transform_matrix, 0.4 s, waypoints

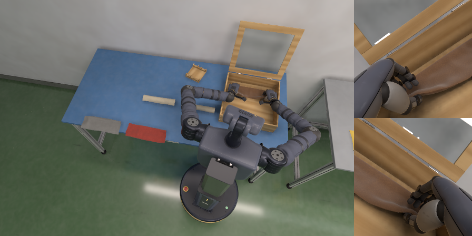R 698 -128 890, 33 22 -92, 89 25 38, 18, tips 16 31 124, 21 64 126, 4 64 126, -13 66 122, -30 66 110. L 663 83 891, 39 -10 -92, -92 -7 -38, 20, tips 15 -30 124, 21 -65 126, 4 -66 125, -13 -63 123, -29 -67 110. Base. Camera -418 47 2341, 41 22 -88, 41 -91 -4
right matrix: -0.316 0.890 0.329 0.698 0.942 0.252 0.222 -0.128 0.115 0.380 -0.918 0.890; gripper: 0.018; thumb: 0.016 0.031 0.124; index: 0.021 0.064 0.126; middle: 0.004 0.064 0.126; ring: -0.013 0.066 0.122; little: -0.030 0.066 0.110
left matrix: 0.025 -0.921 0.389 0.663 -0.993 -0.068 -0.098 0.083 0.117 -0.384 -0.916 0.891; gripper: 0.020; thumb: 0.015 -0.030 0.124; index: 0.021 -0.065 0.126; middle: 0.004 -0.066 0.125; ring: -0.013 -0.063 0.123; little: -0.029 -0.067 0.110
base: 0.000 0.000 0.000

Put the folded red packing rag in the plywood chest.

right matrix: -0.315 0.890 0.329 0.698 0.942 0.251 0.223 -0.128 0.116 0.380 -0.918 0.890; gripper: 0.038; thumb: 0.015 0.021 0.124; index: 0.021 0.074 0.126; middle: 0.004 0.074 0.126; ring: -0.012 0.074 0.122; little: -0.028 0.076 0.109
left matrix: 0.025 -0.921 0.389 0.663 -0.993 -0.068 -0.098 0.083 0.116 -0.384 -0.916 0.891; gripper: 0.039; thumb: 0.015 -0.020 0.124; index: 0.021 -0.074 0.125; middle: 0.004 -0.073 0.125; ring: -0.013 -0.074 0.121; little: -0.028 -0.076 0.110
